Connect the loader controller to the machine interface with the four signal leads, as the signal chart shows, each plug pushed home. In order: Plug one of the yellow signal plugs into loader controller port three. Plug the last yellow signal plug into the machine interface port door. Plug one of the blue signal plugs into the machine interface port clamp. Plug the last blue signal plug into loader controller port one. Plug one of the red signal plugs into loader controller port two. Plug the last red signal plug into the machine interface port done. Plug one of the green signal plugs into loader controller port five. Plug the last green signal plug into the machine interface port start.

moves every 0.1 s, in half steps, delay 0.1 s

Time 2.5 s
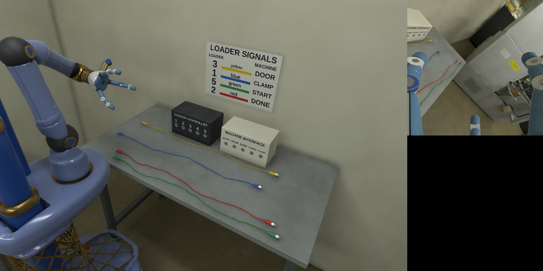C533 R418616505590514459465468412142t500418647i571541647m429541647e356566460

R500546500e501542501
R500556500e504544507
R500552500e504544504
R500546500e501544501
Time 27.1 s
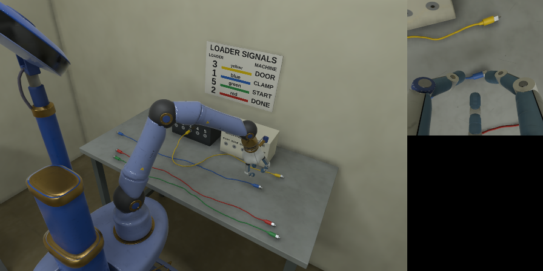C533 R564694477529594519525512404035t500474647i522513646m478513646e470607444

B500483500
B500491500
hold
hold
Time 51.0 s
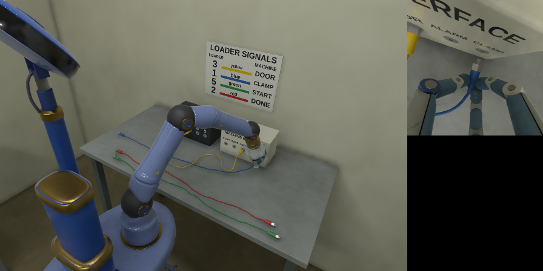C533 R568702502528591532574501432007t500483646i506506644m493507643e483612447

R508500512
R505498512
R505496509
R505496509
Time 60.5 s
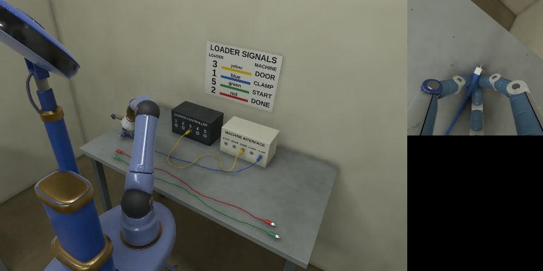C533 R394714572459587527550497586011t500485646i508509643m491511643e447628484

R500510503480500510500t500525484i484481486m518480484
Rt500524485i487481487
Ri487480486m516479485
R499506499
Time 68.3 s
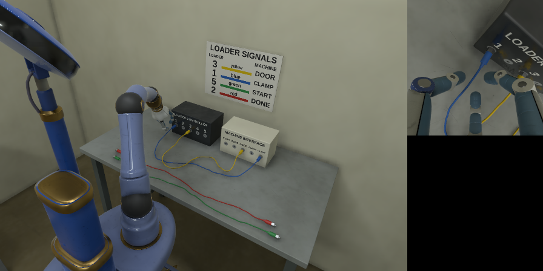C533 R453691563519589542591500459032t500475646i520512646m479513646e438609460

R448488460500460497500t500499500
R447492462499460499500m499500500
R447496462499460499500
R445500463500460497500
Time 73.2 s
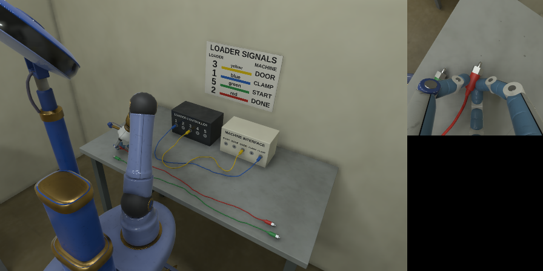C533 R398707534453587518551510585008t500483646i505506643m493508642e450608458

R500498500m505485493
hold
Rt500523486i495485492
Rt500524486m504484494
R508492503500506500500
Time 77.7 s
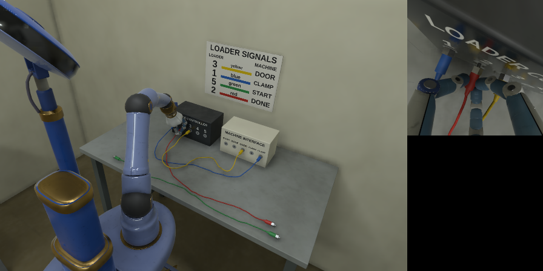C533 R472702566526589536581500442008t500482646i506506644m492507643e444614469

R510498515t500529481i494481490m509481490
R510498515t500530480i492479487m512480487
R508498512t499529481i492479488m511480488
R507498507i493479488
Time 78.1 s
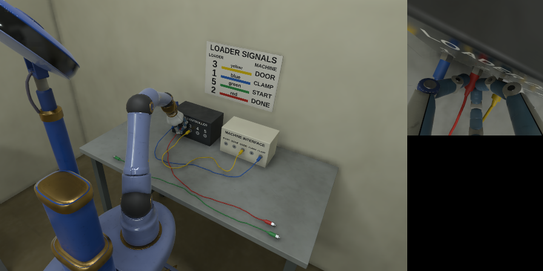C533 R473702568525590536581500442007t500483645i505506643m492507643e444615470

R504500504m510480488
R501500499
R499500496i494478489m509479489
hold
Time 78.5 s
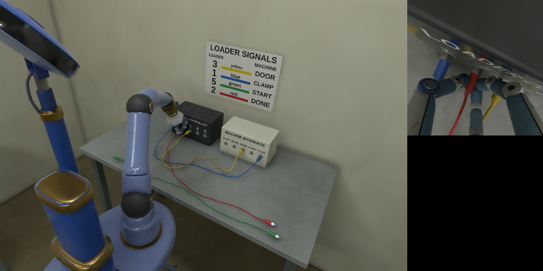C533 R473702568525589537581501442007t500482645i505506643m493507643e444615470

Rt499528482i496480490m506481491
Rt500522487i499484494m502485495
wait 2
Rt500526485
R499500499
R497500497
Ri497484493m503484494
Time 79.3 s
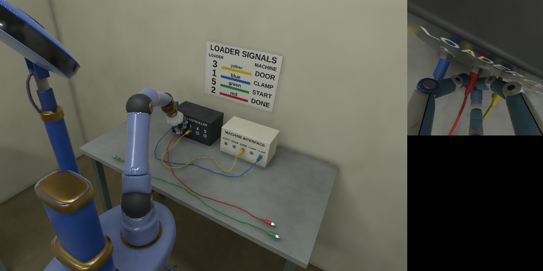C533 R473702567526589537581501442008t500482645i506506644m493507643e444614469

Rt500529482i494482490m506482491
Rt500531480i491480488m509481489
Rt500525485i490487490m511487491
Rt500509496i497495497m503495498
R497498497t500499500i501500500m499500500
R495494491t500498500i501500500m498500500
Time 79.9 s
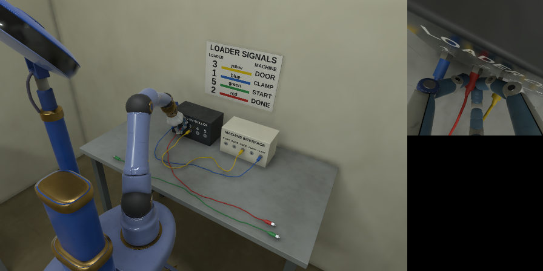C533 R473702567526589537581501441008t500482645i506506644m493507643e444614469

R491490484t500498500i502501500m497500500
R487480479t500498500i502501500m497500500
R489472472500502500500i504502501m496502501
R501464453499510501500t500494501i512506502m490504502
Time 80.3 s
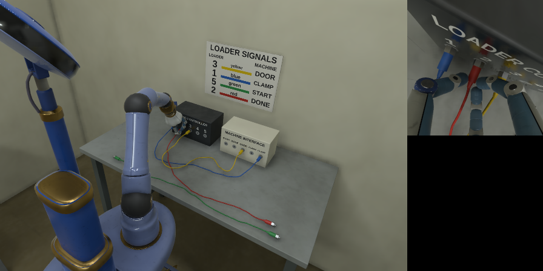C533 R471700565526589537581501442013t500479646i508506644m491508643e443612466

R519460432497518500500t500496501i512506502m490504503
R537466416497524500500i510505502m491503503
R552476408497528500500
R559484404497528500500i503501501m497501501
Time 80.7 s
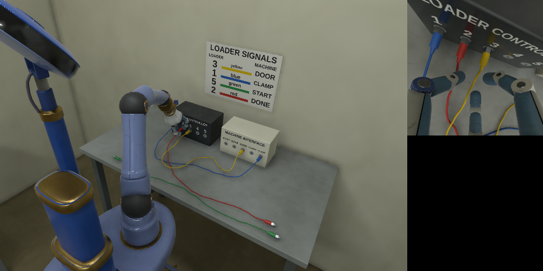C533 R475692552530589533574500433031t500474647i519512646m481512646e442606455

R562490404496530498500m498501500
R563492406496530498500
R565494407496530498500
R568496408497530500500
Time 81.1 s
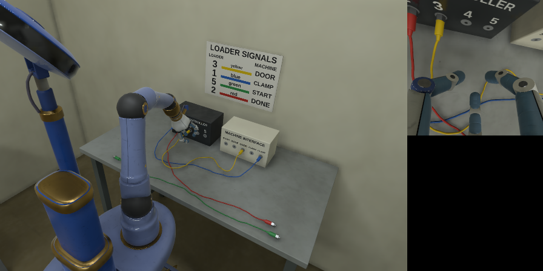C533 R487690532536590526559499420035t500474647i522513647m478513647e445601442

R568500408497530500500
R569502406496530498500
R569502409496530498500
R570502411496530498500
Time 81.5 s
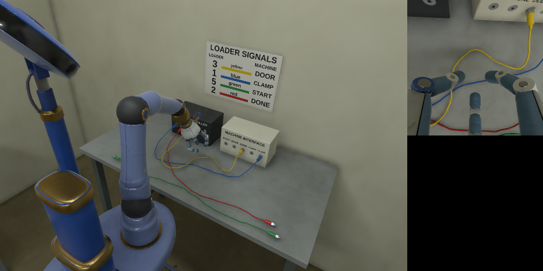C533 R501689512541590517541498409035t500474647i522513647m478513647e448599432

R569502409496530498500
R569504409496530498500
R569506409497528500500
R570506411497528500500
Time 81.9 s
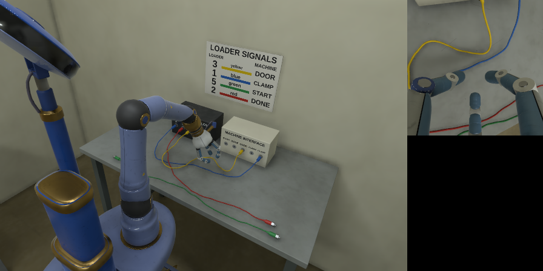C533 R515690493544590506521496402035t500474647i522513647m478513647e449599425

R570506411496530498500
R572508412496530498500
R570510413497530497500
R570512413497528497500
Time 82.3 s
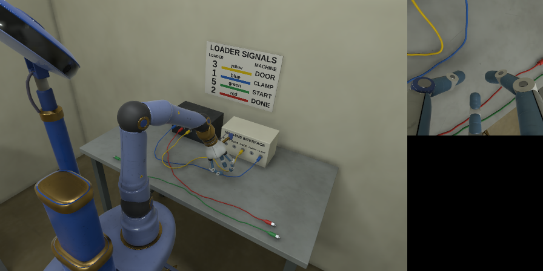C533 R529691474544590495501494400035t500474647i522513647m478513647e451599423

R572512412496528498500
R573514413496528498500
R571516415497530497500
R571518415497530497500
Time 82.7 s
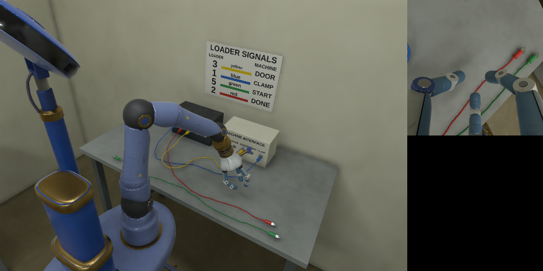C533 R544694455542589485481493402035t500474647i522513647m478513647e454599429

R573520416497528497500
R574526418497528497500
R571530420497528497500
R561538433497524497500
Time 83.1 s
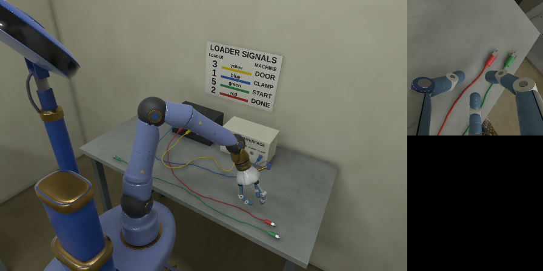C533 R558699437539589475460492409035t500474647i522513647m478513647e463603440

R548542452499518499500
R527528476499510499500
R509512492
hold
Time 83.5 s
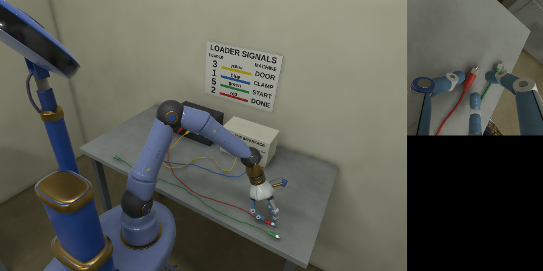C533 R568706425535588469448491415035t500474647i522513647m478513647e475609447

R500500500
hold
R497508497491498502500
R495518494483498508500
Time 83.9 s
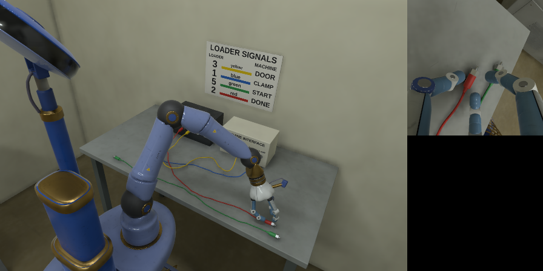C533 R568706425536588469448491415035t500474647i522513647m478513647e475609447

R496524496481498509500
R497524497483498508500
R497520497486500505500
R499516501488500505500t500503500i497498500m502499500
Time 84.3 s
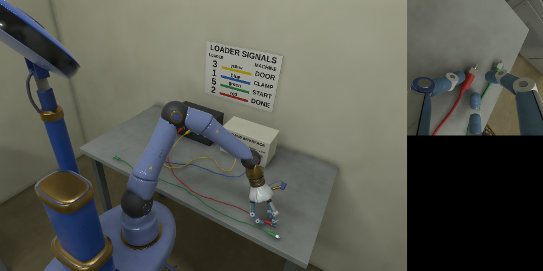C533 R567711424531586459450478416035t500474647i522513647m478513647e478613454

R500510503t500505500i495497500m504498500
R501508501t500505500
R500508500t500504500i495497499m504497500
R499508499503500497500t500503501i495497500m503497501
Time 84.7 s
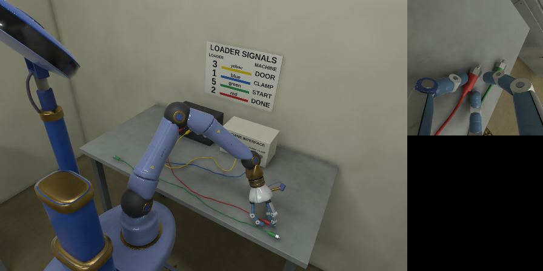C533 R567713424530584455451473417026t500480646i518511647m481512646e479615457

R497508497515500492500t500503501m503497500
R497508494523500487500t500497501i500499500m503497500
R498510491529500485500t500503498i493495496m504495497
R499512493531500483500t500514492i481488487m515488490
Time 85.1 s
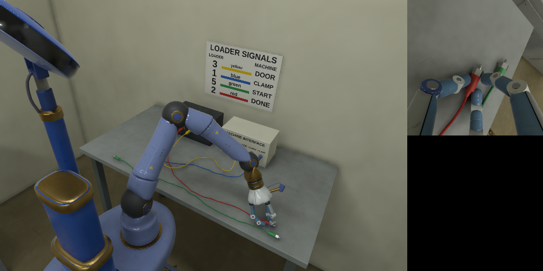C533 R566713424534586462449483415018t500483646i515510647m487511646e478613453

R499512496531500483500t500524486i471482477m522482482
R499510496526500485500t500526485m521481482
R499508496518498490500t500525485i482482484m518481484
Ri483482485m516481486
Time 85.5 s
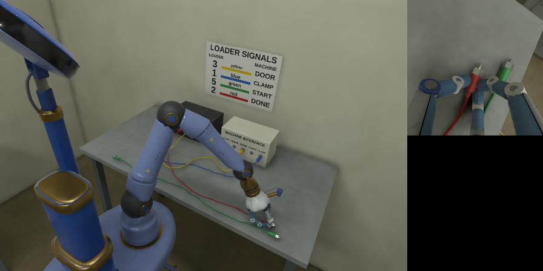C533 R566714423545587480449507415008t500484645i505508642m494509642e475607443

Ri484481484m515481486
R501504501
R501494501
R500480500i485480484m514480486
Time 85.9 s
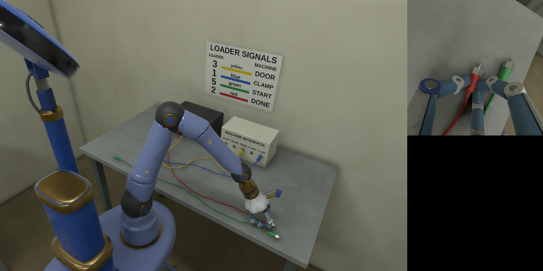C533 R566714423547587483449510414007t500484645i506507642m495508642e475607440

R501460499t500523486i488481487m511481488
R499454499t500518490i495484493m505484494
R500468500t500519490
Rt500522488i496484494m504484494
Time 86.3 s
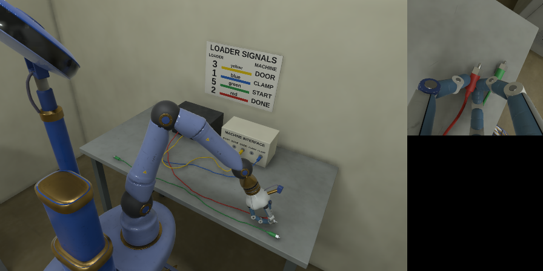C533 R566708423547587483449511414008t500483645i505507643m494508642e471605438

Rt500524486
hold
Ri498484494
hold
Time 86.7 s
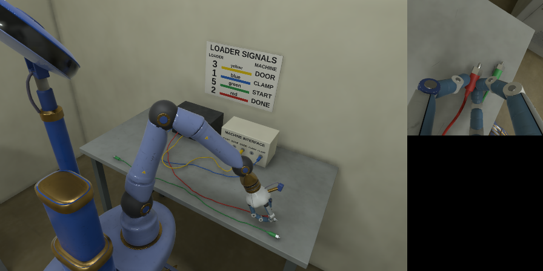C533 R566706423547587483449510414008t500483645i505507643m493508643e470604438

Ri499484494m503483494
R501500501
hold
hold
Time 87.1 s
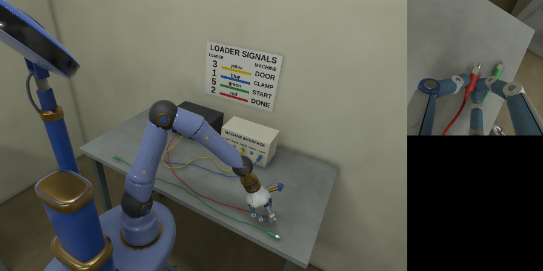C533 R567706423547587483449510414008t500483645i505506643m493507643e470604438

hold
R489482526500486500500i500484495
R479464554497472500500
R470458575497464500500t500525485i499483494m504482493
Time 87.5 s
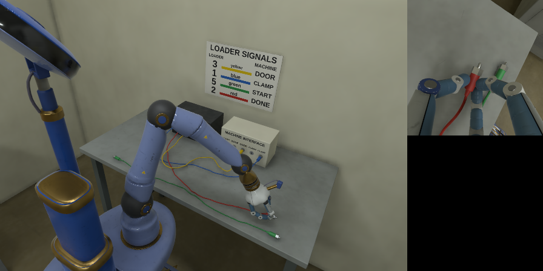C533 R565704427548587486455510411008t500483645i506506643m493507643e469604437

R467468580497462500500t500528482i496481491m507480490
R465476584497460500500t500529480i493480489m510479487
R465480584497460500500t500529481i492479488m511478486
R464484586499460501500m510478487
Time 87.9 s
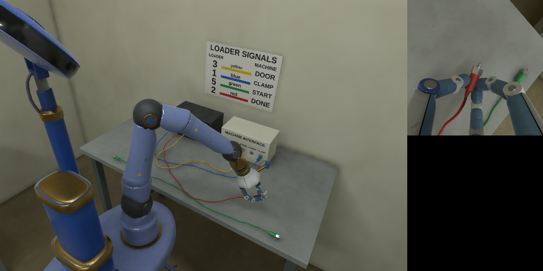C533 R559697444551586497481508402007t500483645i506506643m493507643e460600431

R464486586499460501500i493478489
R465488587497460500500
R467492589497460500500i494478489m509478488
R467494589499460501500
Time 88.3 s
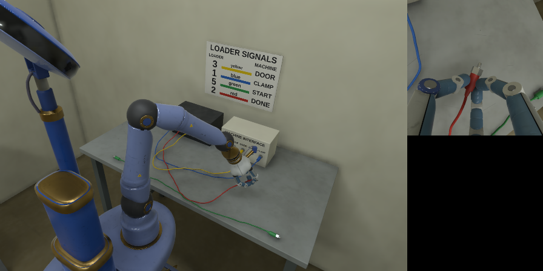C533 R552695463550586510510505401007t500483645i505506643m493507643e456599428

R467496589499458501500
R467498589497458500500
R469500589497460500500
R469504589499460501500
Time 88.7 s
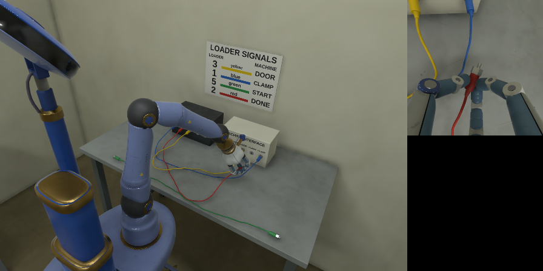C533 R545694482545587522539503408007t500483645i505506643m493507643e456600431

R472506589499460501500
R475508589497460500500i495478490m508478488
R479510591499460499500
R484516590500460500500
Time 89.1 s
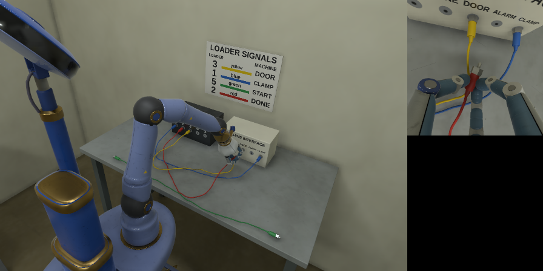C533 R540696501537588531563501423007t500483645i505506643m493507643e459601437

R489522587500462500500
R497526575500470500500
R505526557500480500500t499529480i496478490
R507516532500490500500
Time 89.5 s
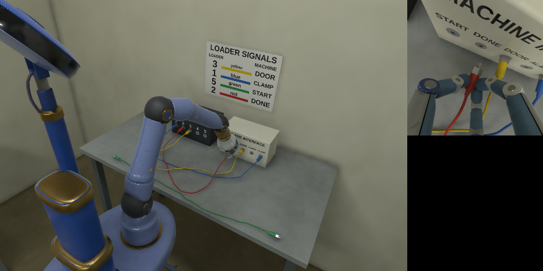C533 R538701519528588538580501440007t500483645i505506643m493507643e465605446

hold
R501500501t499527482i498480492m506480490
Rt499522488i501484495m502484494
R501500501
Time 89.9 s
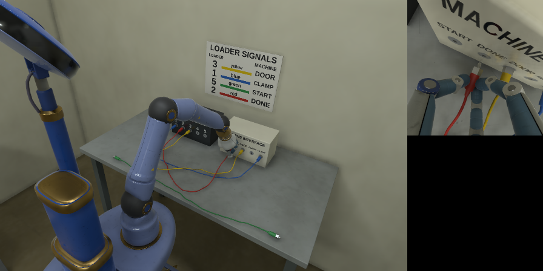C533 R538702521527588539582501442007t500483645i506506643m493507643e468607449

R505498506500502500500
R508496512499504501500t499525485
R509498513
R508498512
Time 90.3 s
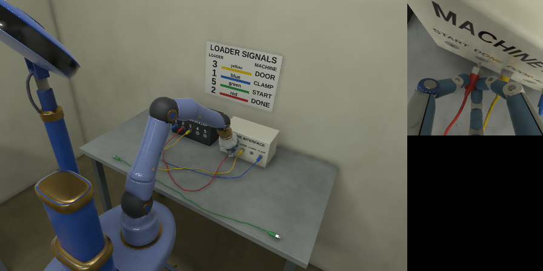C533 R539702523527589538581501441008t500483645i506506644m493507643e468608450

R506498510
R505496509t499523487i500485495
R508496512t499524486i499484494m504483493
R510498515t499527483i496482492m507481491
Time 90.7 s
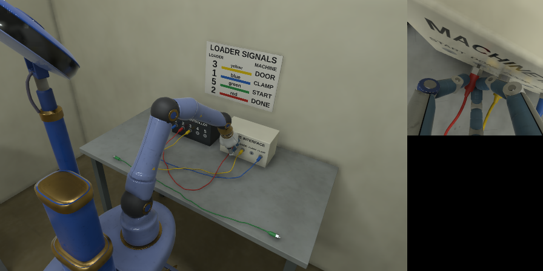C533 R540702525527589538581501441008t500483645i506506644m493507643e469609452

R510498515t499529481i493480489m510479488
R509498513i492479489m512479487
R506498510t499529481i493479489m511479487
Rt499529481i494479489
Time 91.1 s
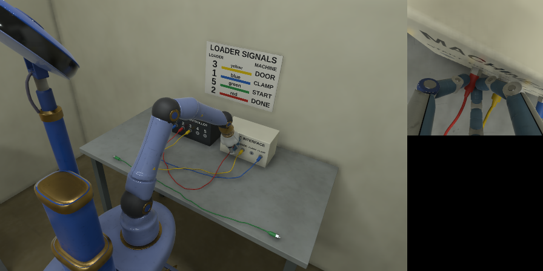C533 R541701526526589537581501441007t500483645i506506643m493507643e470609453

R503500503
R500500497t499529481i495479490m510478488
R499500496
hold
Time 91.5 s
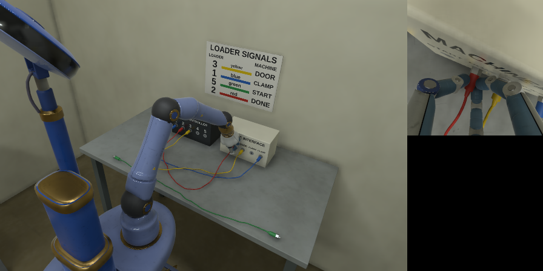C533 R541701526527589538581501441007t500483645i506506644m493507643e470609453

Rt499525485i498483493m504482492
Rt499522487i500485494m502484494
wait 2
Rt500512495i498495498m503495498
Rt500501500i499500500m501500500
R497498497t500499500i501501500m499500500
R494494490t500498500i502501500m498500500
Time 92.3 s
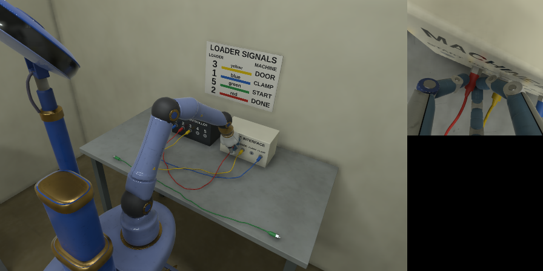C533 R541701526527589538581501441009t500482645i507506644m494508644e470609453

R490488482t500498499i502501500m497500500
R486476478t500498499i503501500m496501500
R473468476500494500500t500495500i507504501m492503501
R449460473499484499500t500495501i511505502m490504502
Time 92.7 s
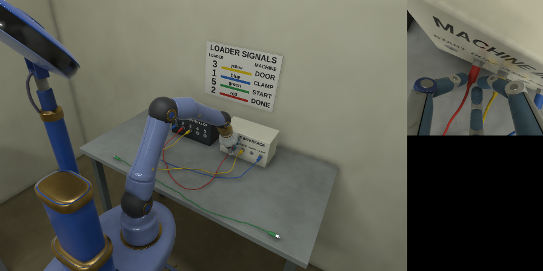C533 R539699523527588538581501441014t500479645i509507644m491509644e467607449

R425462473499474499500i510505502m490503502
R405470480499466499500t500499501i508503502m493502502
R395480484500464500500
R387486488500462500500m497501501
